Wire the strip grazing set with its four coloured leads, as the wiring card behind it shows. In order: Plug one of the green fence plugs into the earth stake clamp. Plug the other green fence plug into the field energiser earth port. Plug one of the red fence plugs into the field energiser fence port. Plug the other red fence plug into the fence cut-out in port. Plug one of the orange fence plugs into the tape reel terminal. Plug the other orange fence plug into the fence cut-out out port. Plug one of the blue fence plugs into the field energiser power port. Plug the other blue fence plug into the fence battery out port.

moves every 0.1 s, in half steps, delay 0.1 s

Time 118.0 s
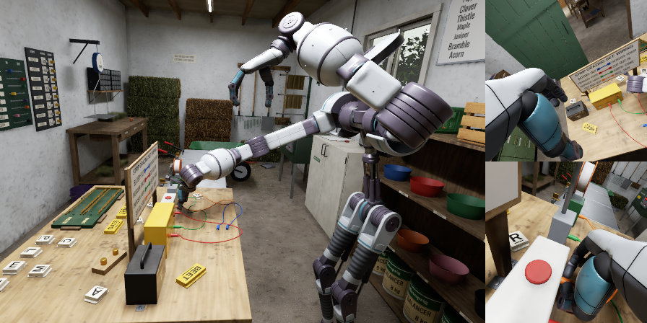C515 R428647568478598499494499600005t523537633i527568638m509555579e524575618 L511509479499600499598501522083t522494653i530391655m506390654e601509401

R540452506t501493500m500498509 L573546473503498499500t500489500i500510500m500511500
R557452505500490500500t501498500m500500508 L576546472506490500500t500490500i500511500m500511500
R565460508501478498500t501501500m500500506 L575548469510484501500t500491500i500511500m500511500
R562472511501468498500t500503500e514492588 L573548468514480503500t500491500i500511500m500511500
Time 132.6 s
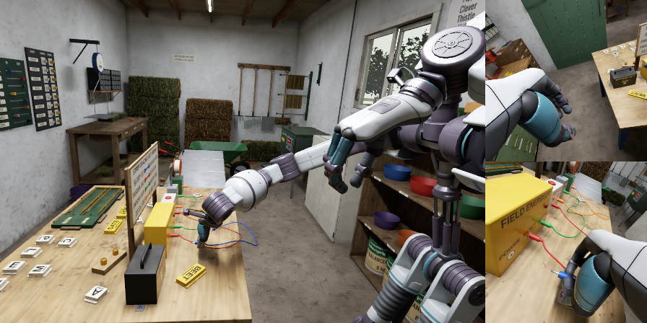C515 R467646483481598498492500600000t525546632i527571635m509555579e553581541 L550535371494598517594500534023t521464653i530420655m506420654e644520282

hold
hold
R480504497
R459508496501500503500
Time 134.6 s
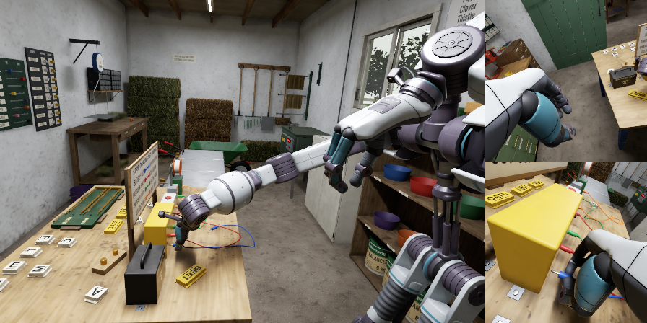C515 R445649481480598498492500600000t525546632i527571635m509555579e546577526 L550535371494598517594500534023t521464653i530420655m506420654e644520282

hold
R498500499
hold
hold
R492500499500506500500
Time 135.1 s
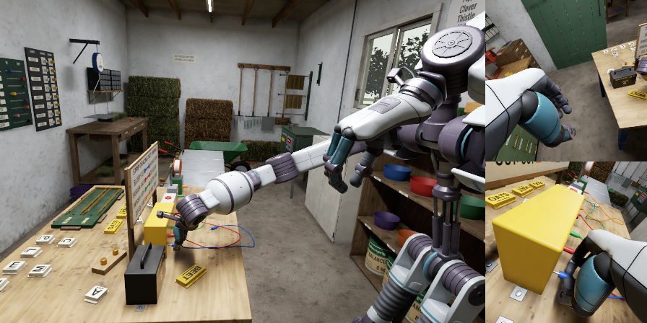C515 R444649481479598498492500600000t525547632i527571635m509555579e546577525 L550535371494598517594500534023t521464653i530420655m506420654e644520282

R484500497500512500500
R480498497502516501500t504523486i505477485m500501499
R478500496502514501500
R477502498500514500500
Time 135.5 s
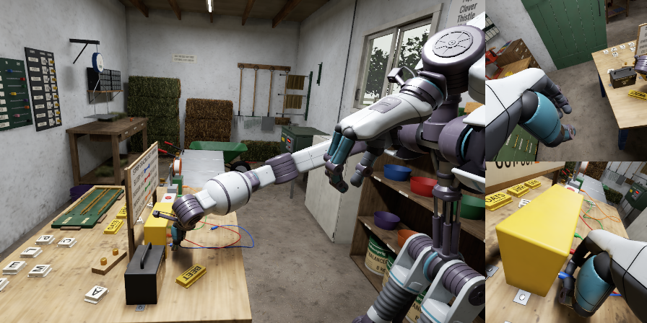C515 R442649481479598500500500600000t524547632i527571635m509556579e544576517 L551535371493598517594500534023t521464653i530420655m506420654e644520282

R475500500499514502500
hold
hold
hold
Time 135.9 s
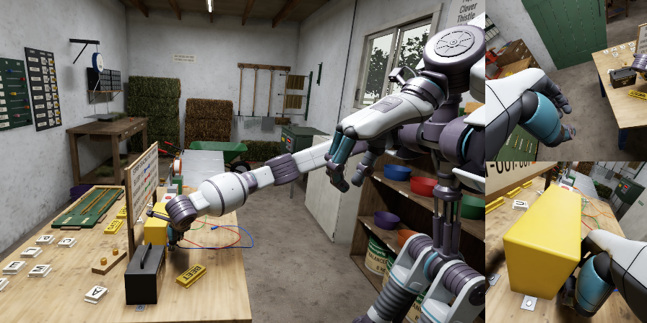C515 R440649481479598502507500600000t521547632i527571635m509556578e544575513 L551535371493598517594500534023t521464653i530420655m506420654e644520282

hold
R491500501501494498500
R496500501501486498500
R499500502500482500500
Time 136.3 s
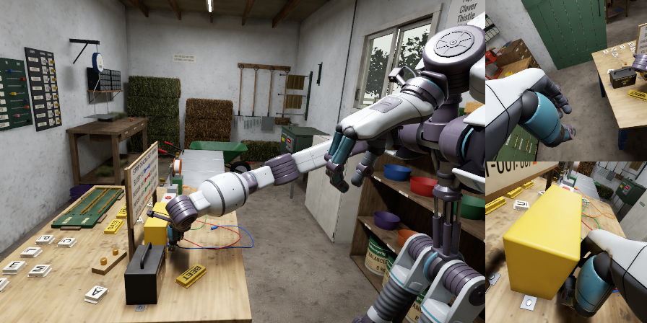C515 R440649481479598501503500600000t522547632i527571635m509556578e544576515 L551535371493598518594500534023t521464653i530420655m506420654e644520282

R501500503500484500500
R502500501501490498500
hold
R500500500
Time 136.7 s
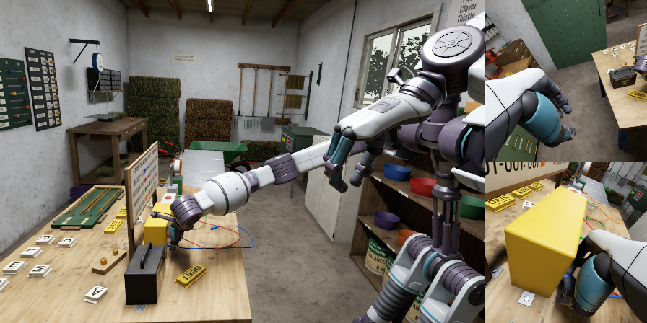C515 R441649481479598500495499600000t524547632i527571635m509556578e545576519 L550535371493598517594500534023t521464653i530420655m506420654e644520282

hold
Rt503517490i504482489
Rt501506497i501493497
Rt500499500i501500500
Ri500501500
hold
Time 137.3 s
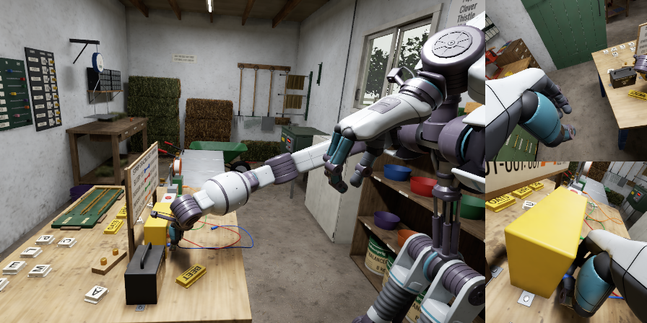C515 R441649481479598500495499600000t524545632i527573635m509556578e545576519 L550535371494598517594500534023t521464653i530420655m506420654e644520282

Rt500499500i500501500
Rt500497500i500502500
Rt500492501i499507500m500499504
Rt500490501i498509500m500498509
Rt501494501i499506500m500498509
Ri500502500m500499509
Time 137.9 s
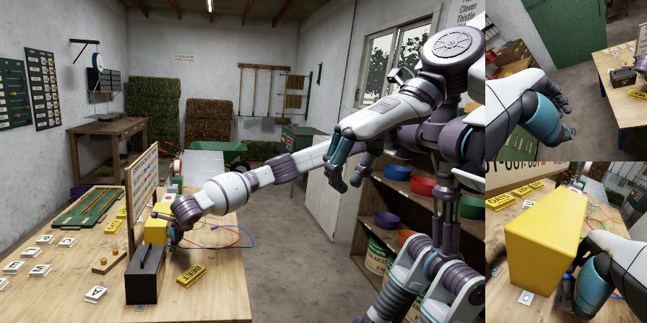C515 R441649481479598500495499600011t524536633i526581635m509554585e545576519 L550535371494598517594500534023t521464653i530420655m506420654e644520282

Ri500499500
Rm500501504
hold
hold
